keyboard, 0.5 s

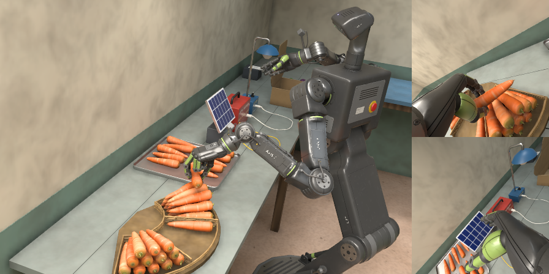R 323 526 1970, -82 49 -30, -21 24 95, 96, tips 15 -12 123, 21 106 124, 4 106 125, -13 107 122, -28 104 102. L 37 754 1371, -22 97 -7, 96 23 14, 25, tips 15 -26 125, 23 -66 125, 6 -67 125, -10 -42 56, -22 -41 51. Base. Camera 915, 4 41 91, 100 -9 0

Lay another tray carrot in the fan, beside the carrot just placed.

R> s1 L> d1 f3 s50 i9 q18 l5 x15
